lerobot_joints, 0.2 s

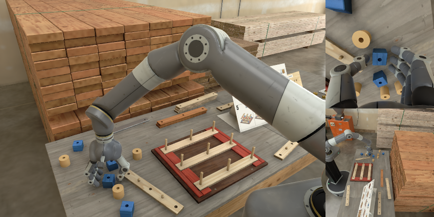R joints -35 59 17 76 -33 53 -34, 527 480 41, 1 4 -100, 23 97 4, 56, tips 0 -40 176, 30 38 178, 0 39 178, -30 38 178. Torso joints 855. Base. Camera -167 426 701, 85 -19 -48, -22 -98 0
{"j1.pos": -34.7, "j2.pos": 59.4, "j3.pos": 17.0, "j4.pos": 75.8, "j5.pos": -32.9, "j6.pos": 53.2, "j7.pos": -33.9, "grip.pos": 36, "thumb_x.pos": 0.0, "thumb_y.pos": -40.1, "thumb_z.pos": 175.9, "index_x.pos": 30.3, "index_y.pos": 37.9, "index_z.pos": 178.1, "middle_x.pos": 0.0, "middle_y.pos": 38.8, "middle_z.pos": 178.3, "ring_x.pos": -30.3, "ring_y.pos": 38.0, "ring_z.pos": 178.1, "t1.pos": 854.7, "forward.pos": 0.0, "left.pos": 0.0, "turn_left.pos": 0.0}

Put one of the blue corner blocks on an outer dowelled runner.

{"j1.pos": -34.8, "j2.pos": 60.0, "j3.pos": 16.9, "j4.pos": 75.9, "j5.pos": -32.8, "j6.pos": 52.2, "j7.pos": -33.5, "grip.pos": 37, "thumb_x.pos": 0.0, "thumb_y.pos": -41.0, "thumb_z.pos": 175.2, "index_x.pos": 30.3, "index_y.pos": 38.2, "index_z.pos": 178.2, "middle_x.pos": 0.0, "middle_y.pos": 38.9, "middle_z.pos": 178.3, "ring_x.pos": -30.3, "ring_y.pos": 38.3, "ring_z.pos": 178.1, "t1.pos": 854.7, "forward.pos": -0.2, "left.pos": 0.0, "turn_left.pos": 0.0}
